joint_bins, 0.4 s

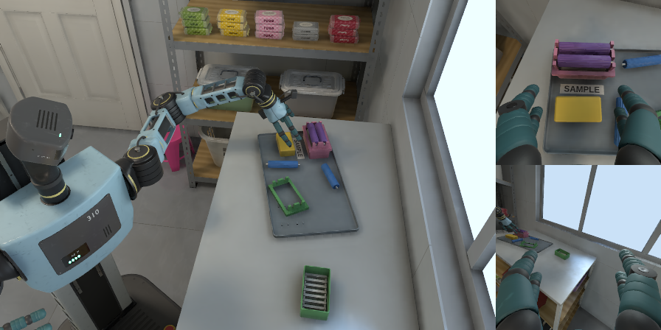R joints 34 56 21 121 115 -71 66, 413 -227 325, 51 86 -7, 84 -49 22, 112, tips 19 -66 131, 19 66 131, -19 66 131, -19 -66 131. L joints 98 129 -74 102 -100 81 -73, 238 709 90, 38 39 -84, 72 -69 0, 111, tips 19 64 131, 19 -64 131, -19 -64 131, -19 64 131. Torso joints 525. Base. Camera 833 -207 987, -46 54 -70, 77 64 -1

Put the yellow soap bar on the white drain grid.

128 128 128 128 128 128 128 255 128 128 128 128 128 128 128 128 128 128 128 128 138 151 105 154 114 93 137 255 128 128 128 128 128 128 128 128 128 128 128 128 128 128 128 128
